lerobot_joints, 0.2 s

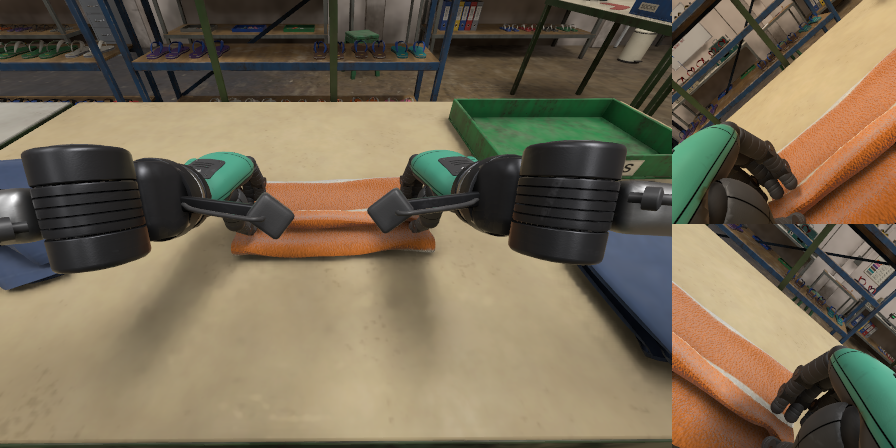R joints 123 58 -100 137 41 -72 82, 538 -107 40, 32 4 -95, 94 11 33, 20, tips 15 29 124, 21 64 126, 4 64 125, -13 64 122, -27 67 109. L joints 119 60 -95 138 40 -73 80, 532 113 40, 33 -4 -94, -94 11 -33, 19, tips 15 -29 125, 21 -64 125, 4 -64 125, -13 -64 121, -28 -66 110. Torso joints 98. Base. Head 0 24. Camera 240 0 304, 72 0 -69, 0 -100 0
{"right_j1.pos": 123.2, "right_j2.pos": 58.5, "right_j3.pos": -99.9, "right_j4.pos": 136.8, "right_j5.pos": 40.6, "right_j6.pos": -71.8, "right_j7.pos": 82.2, "right_grip.pos": 21, "right_thumb_x.pos": 15.0, "right_thumb_y.pos": 29.3, "right_thumb_z.pos": 124.5, "right_index_x.pos": 20.9, "right_index_y.pos": 64.0, "right_index_z.pos": 125.6, "right_middle_x.pos": 4.0, "right_middle_y.pos": 64.3, "right_middle_z.pos": 125.3, "right_ring_x.pos": -12.7, "right_ring_y.pos": 64.4, "right_ring_z.pos": 121.5, "right_little_x.pos": -27.4, "right_little_y.pos": 66.6, "right_little_z.pos": 109.3, "left_j1.pos": 118.6, "left_j2.pos": 60.5, "left_j3.pos": -95.1, "left_j4.pos": 138.3, "left_j5.pos": 40.0, "left_j6.pos": -73.2, "left_j7.pos": 80.1, "left_grip.pos": 20, "left_thumb_x.pos": 14.7, "left_thumb_y.pos": -29.3, "left_thumb_z.pos": 124.6, "left_index_x.pos": 21.2, "left_index_y.pos": -63.9, "left_index_z.pos": 125.3, "left_middle_x.pos": 4.1, "left_middle_y.pos": -63.6, "left_middle_z.pos": 125.4, "left_ring_x.pos": -12.7, "left_ring_y.pos": -64.1, "left_ring_z.pos": 121.4, "left_little_x.pos": -27.8, "left_little_y.pos": -66.2, "left_little_z.pos": 109.5, "t1.pos": 98.3, "forward.pos": 0.0, "left.pos": 0.0, "turn_left.pos": 0.0, "pan.pos": -0.1, "tilt.pos": 24.1}

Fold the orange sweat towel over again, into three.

{"right_j1.pos": 123.3, "right_j2.pos": 58.3, "right_j3.pos": -99.8, "right_j4.pos": 137.2, "right_j5.pos": 40.8, "right_j6.pos": -72.4, "right_j7.pos": 82.2, "right_grip.pos": 29, "right_thumb_x.pos": 15.0, "right_thumb_y.pos": 24.3, "right_thumb_z.pos": 124.5, "right_index_x.pos": 20.9, "right_index_y.pos": 70.0, "right_index_z.pos": 125.6, "right_middle_x.pos": 4.0, "right_middle_y.pos": 70.3, "right_middle_z.pos": 125.3, "right_ring_x.pos": -12.7, "right_ring_y.pos": 70.4, "right_ring_z.pos": 121.5, "right_little_x.pos": -27.4, "right_little_y.pos": 72.6, "right_little_z.pos": 109.3, "left_j1.pos": 118.6, "left_j2.pos": 60.6, "left_j3.pos": -95.0, "left_j4.pos": 138.6, "left_j5.pos": 40.1, "left_j6.pos": -73.5, "left_j7.pos": 80.2, "left_grip.pos": 29, "left_thumb_x.pos": 14.7, "left_thumb_y.pos": -23.3, "left_thumb_z.pos": 124.6, "left_index_x.pos": 21.2, "left_index_y.pos": -69.9, "left_index_z.pos": 125.3, "left_middle_x.pos": 4.1, "left_middle_y.pos": -69.6, "left_middle_z.pos": 125.4, "left_ring_x.pos": -12.7, "left_ring_y.pos": -70.2, "left_ring_z.pos": 121.4, "left_little_x.pos": -27.8, "left_little_y.pos": -72.2, "left_little_z.pos": 109.5, "t1.pos": 98.3, "forward.pos": -0.2, "left.pos": 0.0, "turn_left.pos": 0.0, "pan.pos": -0.2, "tilt.pos": 24.1}
